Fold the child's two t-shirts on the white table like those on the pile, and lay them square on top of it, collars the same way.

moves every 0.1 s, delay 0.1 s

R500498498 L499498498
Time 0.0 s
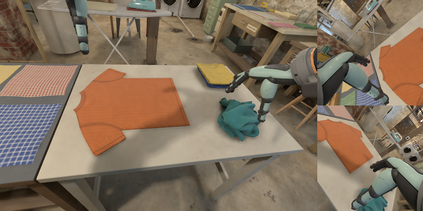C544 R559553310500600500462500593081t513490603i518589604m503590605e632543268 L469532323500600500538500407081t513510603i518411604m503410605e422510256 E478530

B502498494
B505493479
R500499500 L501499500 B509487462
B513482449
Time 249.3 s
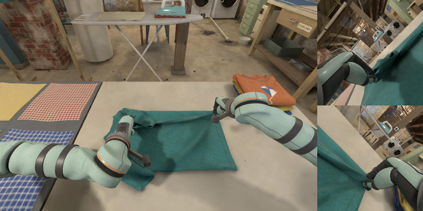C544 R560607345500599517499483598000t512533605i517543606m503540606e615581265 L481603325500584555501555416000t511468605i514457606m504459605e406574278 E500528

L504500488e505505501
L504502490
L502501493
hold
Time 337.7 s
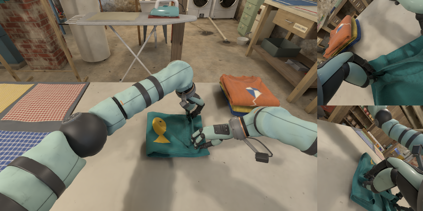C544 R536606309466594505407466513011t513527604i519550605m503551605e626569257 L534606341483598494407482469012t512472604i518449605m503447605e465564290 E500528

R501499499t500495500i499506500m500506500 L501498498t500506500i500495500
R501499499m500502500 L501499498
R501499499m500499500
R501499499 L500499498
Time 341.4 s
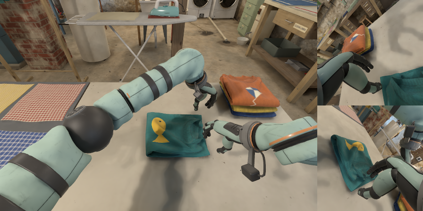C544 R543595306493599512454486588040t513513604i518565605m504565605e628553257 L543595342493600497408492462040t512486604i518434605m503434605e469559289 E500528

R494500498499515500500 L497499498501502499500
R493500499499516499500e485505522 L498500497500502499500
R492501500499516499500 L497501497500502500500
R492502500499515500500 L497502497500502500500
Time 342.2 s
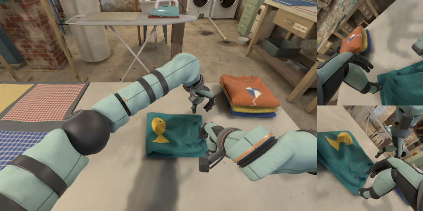C544 R538599306500599512498488599040t513513604i518565605m504565605e614558274 L542598341495600498406494467040t512486604i518434605m503434605e466562290 E500528

R494505501499513500500 L497505497501502500500
R495507500500510500500 L498506497
R497508499500507500500 L498508498500501499500
R498512499500504500500 L498512498
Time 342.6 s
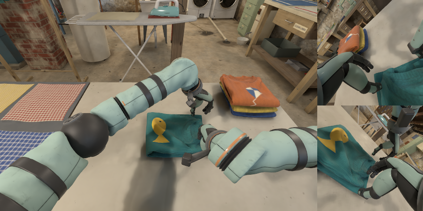C544 R537602307501599511514489598040t513513604i518565605m504565605e608559279 L542602341495600498405495469040t512486604i518434605m503434605e466565289 E500528

R497516500500502500500 L498516498500500500500
R498518500500502500500 L498517498
R498516500500502500500 L498516498
R499509499 L498509498
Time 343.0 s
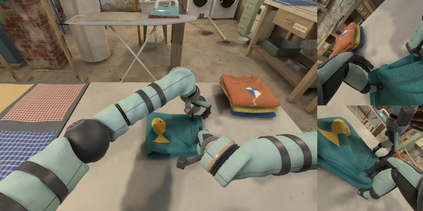C544 R536610308501599510517489598040t513513604i518566605m504565605e606565279 L541610341495600498405495469039t512486604i518434605m503434605e466569288 E500529

hold
Lt501501501
hold
Rt500502500i500497500m500498500 Lt502499501i500503500m500503500
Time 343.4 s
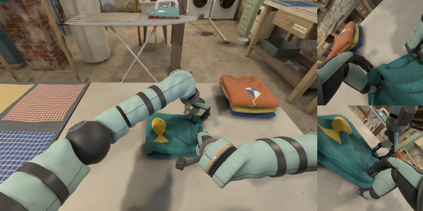C544 R536610308501599511517489598040t513514604i518566605m504565605e606566280 L541610341495600498405494469039t512486604i518434605m503434605e466569289 E500528

R499501500t500505500i500495500m500496500 L497502499t501496500i500505500m500505500
R499501502m500496500 L496502499500500500500t501496500i500505500m500505500
R500501503i500495500m500496500 L496502499t501496500i500505500m500505500
R500501502t500504500i500495500m500496500 L497502499500500500500t501496500i500505500m500505500
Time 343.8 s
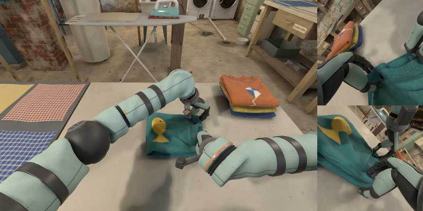C544 R536610309501599511517489598032t513517604i518562605m503561605e606566280 L540610341494600498405494469030t512482604i518440605m503440605e465569289 E500528

R500501502t500504500i500495500m500496500 L497502499i500505500m500505500
R500501502t500504500i500495500m500496500 L496502499t501497500i500505500m500505500
R500501502t500504500i500495500m500496500 L496502499499500500500t501497500i500505500m500506500
R500501502t500504500i500495500m500496500 L496502499t501497501i500505500m500506500
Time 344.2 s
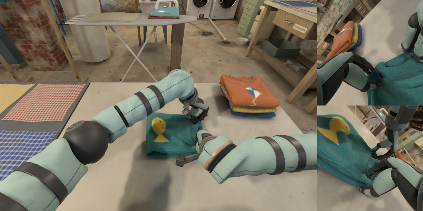C544 R537610310501599511517489598024t513520604i518557605m503557605e606566279 L539610341493600498405493469020t512479604i518446605m503446606e465569289 E500528

R500501502t500504500i500495500m500496500 L496502498500500500500t500497501i500505500m500506500
R500502502t500505500i500495500m500496500 L496502498t500497501i500506500m500506500
R500502502i500495500m500496501 L496503499500500500500t501496500i500506500m500506499
R500502502t500505500i500495500m500496501 L496503499t501495500i500506500m500507499
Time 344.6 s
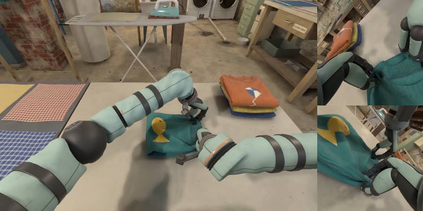C544 R537610311501599511517489598016t513524605i517553606m503552605e607566279 L539610340493600498405492469010t512474604i518452606m503452606e464570290 E500528

R500502502t500506500i500494500m500495500 L496503499499500501500t501495500i500506499m500507499
R500502502t500506500i500494500m500494500 L496503499t501495500i500507499
Rt500508499i500500499m500494499 Lt501500500i500506499m500502499
Rt500503499i500501499m500494499 Li500506499
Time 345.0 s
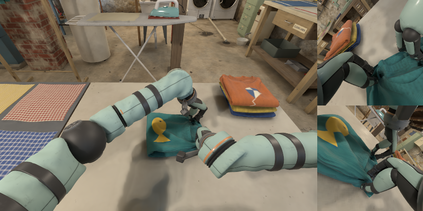C544 R537610312501599511517489598008t513527605i518549606m503546606e607565279 L538610340491600497405491469004t511472605i518457606m503454607e463570290 E500528

Rm500494499 Lt502493498i499504498m501505498
Rm500495500 Lt502486496i499508497m501507497
Ri500501501m500495500 Lt503479493i498512495m501509496
Rt500507499i500499500m501498499 Lt503479492i499513494m500509495
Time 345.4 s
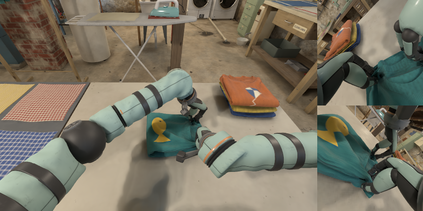C544 R537610312501599511517489598007t513526605i517549605m503542606e607565279 L538610340491600497405491469003t511472604i517458605m504455606e463570290 E500528

Rt501514496i500494498m501496497
Rt502521493i500490496m501493496
Rt502521492i499489496
Lm502508496
hold
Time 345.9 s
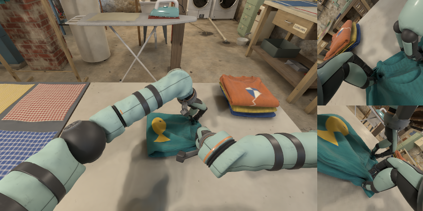C544 R537610312501599511517489598002t513530605i517548604m503542606e607566279 L538610340491600497405491469002t510471604i514458605m502456606e463570290 E500528

R499498499i500490496 L497499500
R499493499m501492496 L497494500
R499489500t502520492 L498489500
R498485499 L498485499
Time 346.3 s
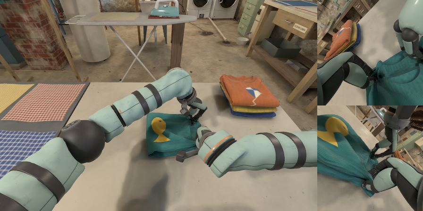C544 R537608312501599510517490598002t513530605i518547604m504543606e607564279 L537608340491600497405491469002t511471604i514458605m504456606e462569289 E500529

R497483498 L497483498
R497484498 L496483498
R496485498501500499500 L496485498500500501500
R495485498 L495486499
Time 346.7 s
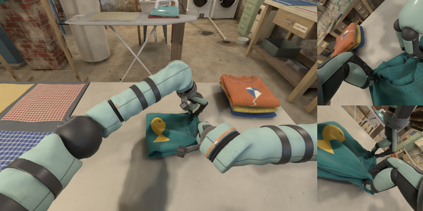C544 R536602312502599511517489598002t513530605i518547604m504543606e606559281 L536602340491600497405491469002t511471604i515458605m504456606e461566290 E500528

R495486498 L495486499
R495488498 L495488499
R496492498501500500500 L497492499
L498496499500500501500
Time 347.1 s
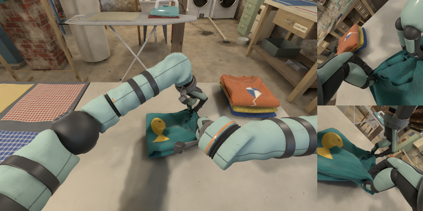C544 R534597311502599512517488598002t513530605i518547604m504543606e604555282 L535597340491600497405490469002t511471604i515458605m504456606e460563291 E500528

hold
hold
hold
hold
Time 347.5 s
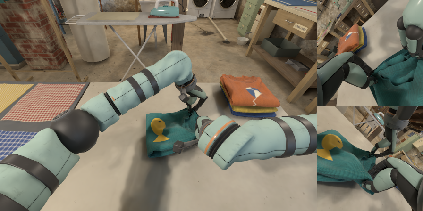C544 R534597311502599512517488598002t513530605i518547604m504543606e604556282 L535597340489599497406489469002t511471604i515458605m504456606e460563291 E500528

hold
R496493499499500498500 L496493498500499496500
R493486499498500496500 L493487498501499493500
R491483499497499494500 L489484499501499492500e481502503
R491483499497499494500 L489483499501499491500e481502502
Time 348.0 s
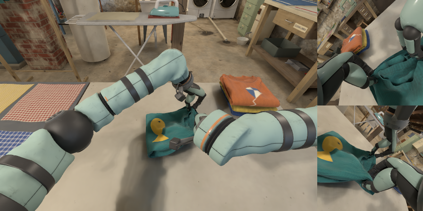C544 R532593311507599509516489598002t513530605i518547604m504543606e600550285 L533592340498600498405497468002t511471604i515458605m504456606e454564292 E500528

R491483499497500494500 L489483499501499491500e482504501
R491483499497500494500 L489483499501499491500
R490482499497499494500 L488483498501499490500
R489481499497499494500 L486482498500499490500
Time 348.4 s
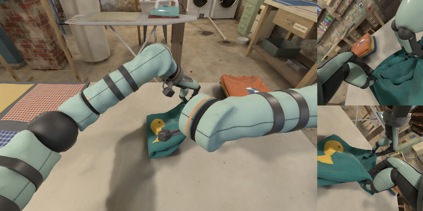C544 R529585311516599505514493599002t514530605i518547604m504543606e593541288 L528586340512599500407511466002t511471604i515458605m504456606e445566292 E500529

R487481499496499493500 L485481499500499490500
R487481499497499493500 L485481499501499491500
R485481498499498495500e479475501 L483481499501498493500
R483479498500497496500e479476500 L482480498501497494500
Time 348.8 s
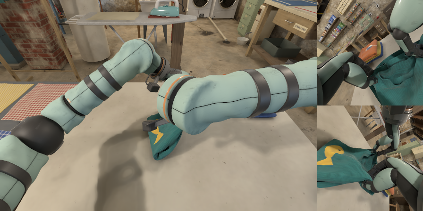C544 R524578311526597501512495599002t514530605i518547604m504543606e584529289 L522578340525597501410524464002t511471604i515458605m504456606e436568291 E500529

R480478498500497496500e477482501 L479479498500497495500
R478479497500497495500e476487502 L477479499500497495500
R479479498501496495500e476483499 L477479499500497495500
R482479499501496496500e480482496 L478479499500496496500
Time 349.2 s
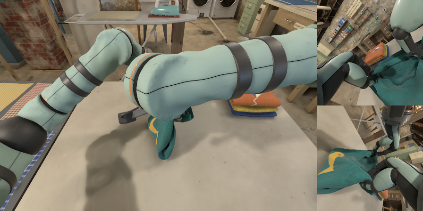C544 R515568310533594503506494600002t514530605i518547604m504543606e573519288 L513568339533594503414531460002t510471604i515458605m504456606e428567289 E500529

R487479500501496496500e486486496 L480479498501495496500
R492480500501494496500e492494498 L483480497501494496500
R497481502501491497500e502503501 L486482498501492497500
R501480504502489498500e508507502 L489479500502490497500
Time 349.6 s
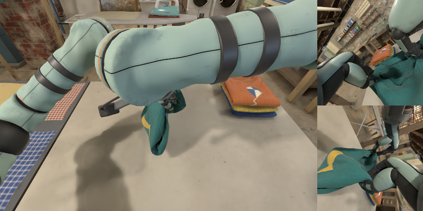C544 R511560311538592508496493600002t514530605i518547604m504543606e570514286 L505560339537592508420537452002t510471604i515458605m504456606e420565287 E500529

R504480503503489498500 L490479498502488498500
R505480502503488498500 L490481497501488498500
R505480502502488498500 L491480498501488498500
R505482503502488498500 L492482498502488498500
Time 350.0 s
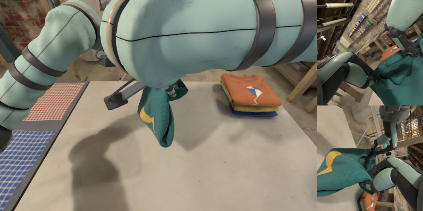C544 R512551313538591518478490597002t514530605i518547604m504543606e575516286 L500551339538591517431540440002t510471604i515458605m504456606e415560286 E500529

R505484504502488498500 L492483498502488498500
R505485504502488498500 L493485498502487498500
R505487504502488498500e508520505 L495487498502487498500
R505489504502489498500e508524506 L496488497502488498500
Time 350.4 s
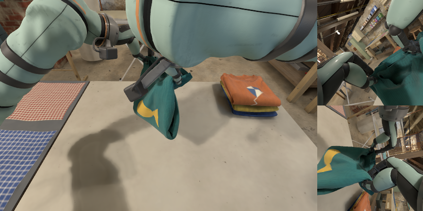C544 R514545316537589527460488591002t515531605i518547604m504543606e580523288 L497545339537589527446544429002t510471604i515458605m504456606e412557285 E500529

R505490504502489500500e508524505 L496489497502488499500
R504492505501489501500 L497492497501488500500
R504493506501489501500 L498493498500488500500
R505492506502489500500 L498491498501488500500
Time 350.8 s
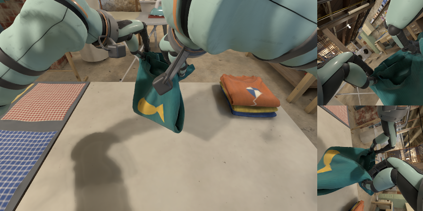C544 R516542319531589535445487583002t515531604i518547604m504543606e584532290 L495542339532588535460546421002t510471604i515458605m504456606e411553285 E500529

R505492506502489500500 L497492497501488501500
R504492506501489501500 L498492496501488501500
R504493506501490501500 L498493496501488501500
R504494507501490501500e500523502 L498494497501488500500
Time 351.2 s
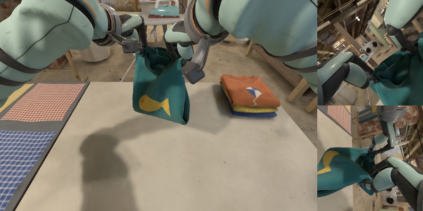C544 R517539323524588541432485572001t515531604i518547604m504543606e586540290 L494540338524588542475547415002t510471604i515458605m504456606e413548286 E500528

R504494507501490501500e499523502 L499494497501489500500
R504495507502490501500 L499494497500489501500
R503496507502490500500 L499494497500489501500
R503495507501491500500 L500495497501490500500
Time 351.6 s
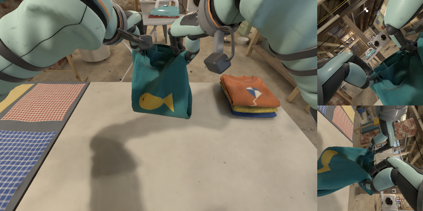C544 R519538327516588546422483560001t515531604i518547605m504543606e586549291 L493538338516588545489547413001t510471604i515458605m504456606e417543287 E500529

R503495507501491501500 L500495496501490500500
R503496507501491501500 L500496496500490501500
R504496507501492500500 L500496497500490501500
R503497507501492500500 L500497497501491500500
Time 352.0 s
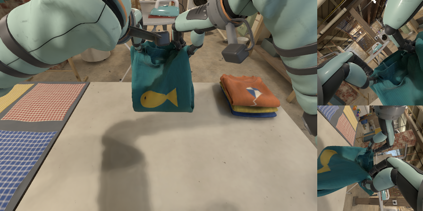C544 R520537331509587548415482549001t516531604i518547605m504543606e587553291 L493537337508587548503548412001t510471604i515459605m504456606e421538289 E500528

R503497507501492501500 L500498496501491500500
R503497507501492501500 L500497496500491500500
R503498507501493501500 L501497497500492500500
R502498506501494501500 L501498497501493501500
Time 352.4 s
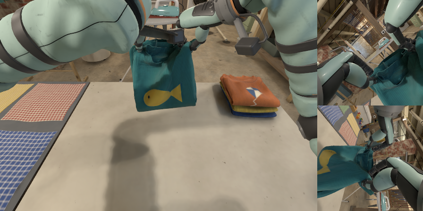C544 R521536335502587550410480538001t516531604i518547605m504543606e586557290 L493536336502587549514549414001t509471604i515459605m504456606e424534289 E500528

R501498503501496500500 L500498497501495500500
L500498497500498500500
hold
hold
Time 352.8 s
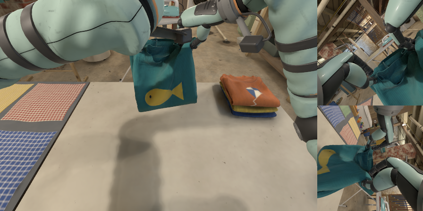C544 R521536336500586550409480535001t516531604i518547605m504543606e586558290 L493536336499587550518549415001t509471604i515459605m504456606e426532289 E500528

hold
L500499499
hold
R501498498
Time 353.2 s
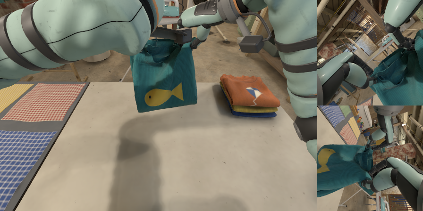C544 R521536336500586550409480535001t516531604i518547605m504543606e586558290 L493536336499587550518549415001t509471604i515459605m504456606e426533289 E500528

hold
hold
hold
hold
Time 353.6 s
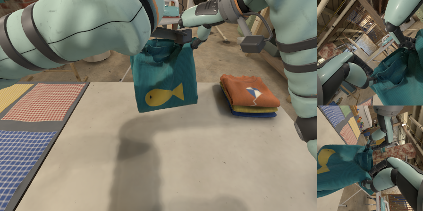C544 R521536336500586550409480535001t516531604i518547605m504543606e586557290 L493536336499587550518549415001t509471604i515459605m504456606e426533289 E500528

hold
hold
hold
hold
hold
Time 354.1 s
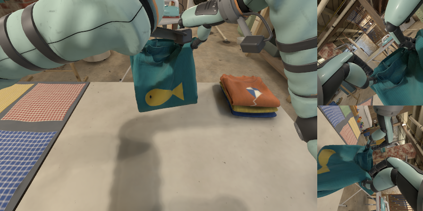C544 R521536336500586550409480535001t516531604i518547605m504543606e586557290 L493536336499587550518549415001t509471604i515459605m504456606e426533289 E500528

hold
hold
B500498500
B500491500
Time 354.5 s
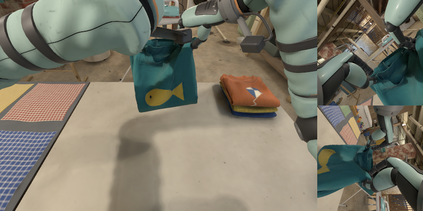C544 R522536336500586550409480535001t516531604i518547605m504543606e586557290 L493536336500587550518549415001t509471604i515459605m504456606e426533289 E500528

B500480500
R504499499 B500469499
B500460499
B500453499
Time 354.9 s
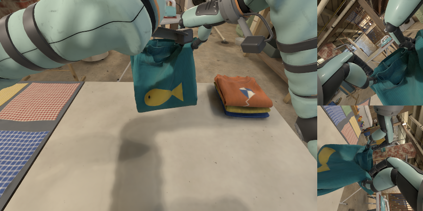C544 R522536336500586550409480535001t516531604i518547605m504543606e587558290 L493536336500587550518549415001t509471604i515459605m504456606e428533289 E500528

B501446499
R499498498 B501440499
B500436499
B500434498
